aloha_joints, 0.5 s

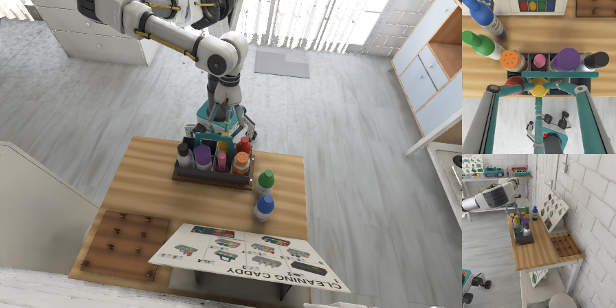R joints 39 118 -37 115 -82 77 18, 349 -546 161, 7 -21 -98, -98 14 -10, 23, tips 0 -17 198, 16 9 198, -16 9 198. Torso joints 276. Base. Camera 575 -955 782, -24 48 -84, 87 48 3
[0.676, 2.061, -0.649, 2.000, -1.433, 1.346, 0.307, 0.13, 0.000, -0.017, 0.198, 0.016, 0.009, 0.198, -0.016, 0.009, 0.198, 0.276, 0.000, 0.000, 0.000]

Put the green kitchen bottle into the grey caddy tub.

[0.676, 2.060, -0.659, 2.004, -1.441, 1.336, 0.313, 0.04, 0.000, -0.001, 0.193, -0.006, -0.006, 0.188, 0.005, -0.004, 0.189, 0.276, 0.000, 0.000, 0.000]
